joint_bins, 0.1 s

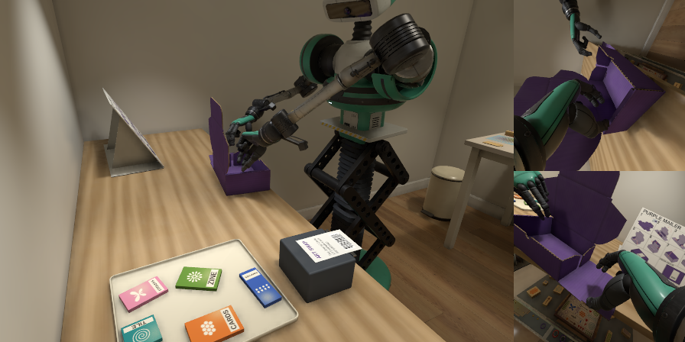R joints -40 53 16 131 53 -25 14, 384 -250 66, 27 35 -89, 93 15 34, 65, tips 15 7 125, 24 87 125, 6 87 126, -10 40 66, -22 39 60. L joints 115 36 -140 107 22 7 25, 489 30 97, 53 -20 -82, 24 97 -8, 34, tips 15 -21 124, 24 -70 125, 6 -71 125, -10 -40 60, -22 -40 54. Torso joints 294. Base. Camera 857 893 475, -40 -83 -39, -90 43 1

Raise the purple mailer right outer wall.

119 129 132 131 123 136 117 180 128 128 128 128 128 128 128 128 128 128 128 128 128 128 128 135 108 120 121 137 136 145 111 128 127 129 128 128 128 128 128 128 128 128 128 128 129 130 128 128 128 128
